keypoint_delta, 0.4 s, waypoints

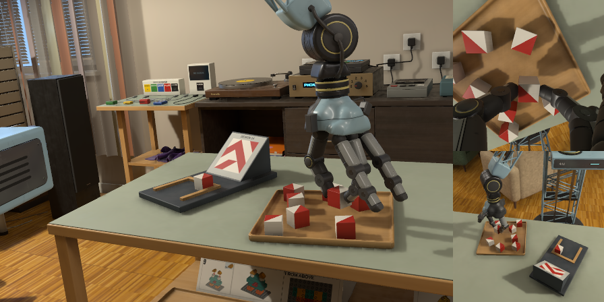R 185 313 878, 3 100 -3, 57 -4 -82, 28, tips 0 -27 176, 30 112 167, 0 24 178, -30 109 169. Camera 380, -2 25 97, 100 9 0

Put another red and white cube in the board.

R416466555507500487492502513t500506498i500490506m500491497r500503498
